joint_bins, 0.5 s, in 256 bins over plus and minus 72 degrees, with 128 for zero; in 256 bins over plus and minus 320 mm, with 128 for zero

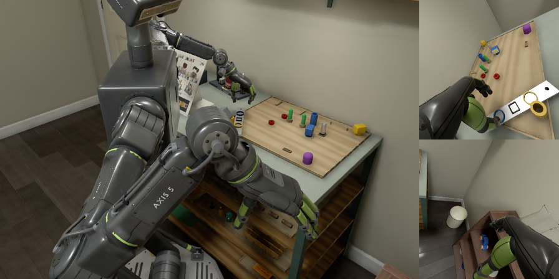R joints -34 75 79 119 90 -99 15, 314 -462 359, 0 0 -100, 100 0 0, 96, tips 15 -12 123, 21 106 124, 4 106 125, -13 107 122, -28 104 102. L joints 75 107 -97 109 93 -31 -9, 344 510 110, 0 0 -100, -99 13 0, 54, tips 15 -12 124, 23 -81 126, 6 -81 125, -10 -40 66, -21 -39 60. Torso joints 441. Base. Camera 213 -867 801, -1 84 -55, 100 1 -1

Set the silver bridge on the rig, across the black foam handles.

128 128 128 128 128 128 128 255 128 128 128 128 128 128 128 128 128 128 128 128 128 128 128 125 124 114 132 105 143 148 143 128 128 128 128 128 128 128 128 128 128 128 128 128 128 128 128 128 128 128
